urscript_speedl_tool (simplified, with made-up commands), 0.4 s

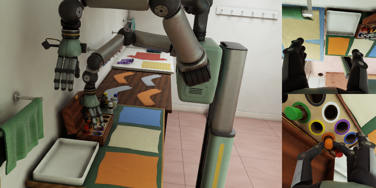R -215 642 1366, 0 100 -3, 73 -2 -69, 17, tips 0 -19 144, 23 78 145, 0 16 146, -23 79 145. L -223 310 989, 0 100 0, 9 0 100, 126, tips 0 76 145, 23 -74 147, 0 -74 147, -23 -74 147. Base. Camera 733, 3 33 94, 100 -8 0

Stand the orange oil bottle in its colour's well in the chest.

right: speedl(in_tool([-0.002, -0.001, 0.007, 0.00, 0.00, 0.00]), a=5)
right: rq_move(220)
right: set_thumb([0.000, -0.032, 0.011])
right: set_index([0.000, 0.000, 0.000])
right: set_middle([0.000, 0.048, 0.018])
right: set_ring([0.000, 0.000, 0.000])
left: speedl(in_tool([0.000, 0.000, 0.000, 0.00, 0.00, 0.00]), a=5)
left: rq_move(0)
left: set_thumb([0.000, 0.000, 0.000])
left: set_index([0.000, 0.000, 0.000])
left: set_middle([0.000, 0.000, 0.000])
left: set_ring([0.000, 0.000, 0.000])
set_base([0.000, 0.000, 0.000])
